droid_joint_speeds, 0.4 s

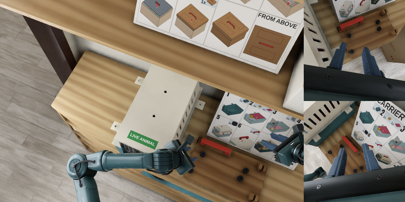R joints 119 35 -110 68 -46 60 -32, 625 -138 1224, 35 57 -75, 85 -53 -1, 34. L joints 85 44 -62 116 -103 83 32, 486 101 1161, 47 -36 -80, -61 -79 0, 34. Torso joints 444. Base. Camera 179 124 2248, 38 16 -91, 39 -92 0

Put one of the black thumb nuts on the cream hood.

[0.00, 0.00, 0.00, 0.00, 0.00, 0.00, 0.00, 0.69, -0.06, -0.04, -0.07, 0.10, -0.17, -0.02, 0.22, 0.69, 0.000, 0.000, 0.000, 0.000]
